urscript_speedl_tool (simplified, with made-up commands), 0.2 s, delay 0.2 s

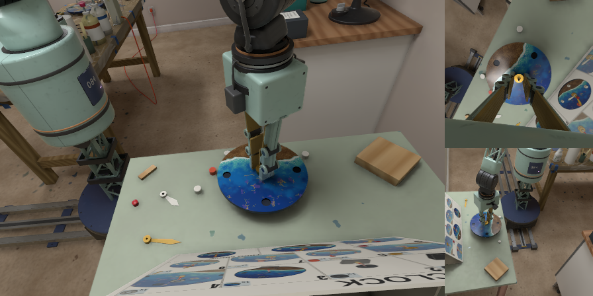R 41 418 364, 0 100 0, 45 0 -89, 25. Camera 493, -7 70 71, 99 11 0

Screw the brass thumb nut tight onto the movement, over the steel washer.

speedl(in_tool([0.000, 0.000, 0.000, 0.00, -0.01, 0.01]), a=5)
rq_move(202)
